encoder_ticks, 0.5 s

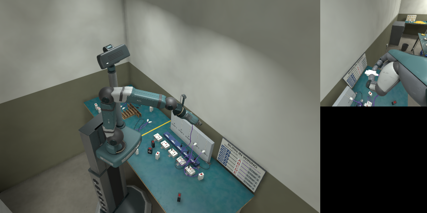R joints -29 -7 109 31 61, 497 284 640, 8 64 -76, 95 -27 -13, 4, tips 18 33 107, 19 59 109, 6 45 63. Torso joints 819. Base. Camera 838 -699 1617, -40 65 -65, 84 53 1
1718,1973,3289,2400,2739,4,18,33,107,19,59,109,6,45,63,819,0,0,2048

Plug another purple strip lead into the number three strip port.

1868,1992,3311,2269,2732,0,21,60,89,24,32,86,6,45,63,819,0,0,2048
